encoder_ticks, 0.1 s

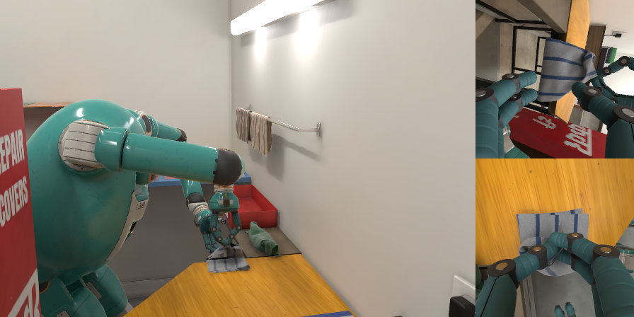R joints 103 20 -83 96 -102 99 88, 389 20 778, 5 -30 -95, -98 -19 1, 0, tips 0 -5 143, 12 2 143, -12 8 145. L joints 42 80 -76 117 -132 -22 -3, 353 159 722, 40 -85 -34, 16 -31 94, 40, tips 0 29 146, 12 -29 147, -12 -28 147. Torso joints 411. Base. Camera 450 -1302 1276, -2 98 -18, 100 2 0
3215,2279,1098,3146,892,3177,3050,0,0,-5,143,12,2,143,-12,8,145,2520,2960,1185,3383,541,1799,2017,40,0,29,146,12,-29,147,-12,-28,147,411,0,0,2048

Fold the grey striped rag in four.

3211,2287,1099,3155,888,3170,3051,1,0,6,138,12,-3,141,-12,-3,141,2520,2960,1185,3383,541,1800,2017,40,0,29,146,12,-29,147,-12,-29,147,411,0,0,2048
